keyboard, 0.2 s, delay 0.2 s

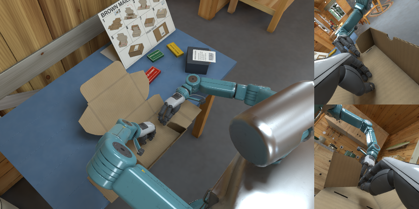R 62 963 578, -40 67 -63, -58 -71 -39, 0, tips 14 43 124, 22 52 125, 4 52 124. L -11 986 501, 2 100 -2, -65 0 -76, 14, tips 14 -33 124, 21 -62 126, 4 -62 125. Base. Camera 1823, 3 82 57, 100 -3 0

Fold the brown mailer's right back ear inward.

R> d16 f2 w38 k1 e3 l4 L> z6 thumb 1 1 0
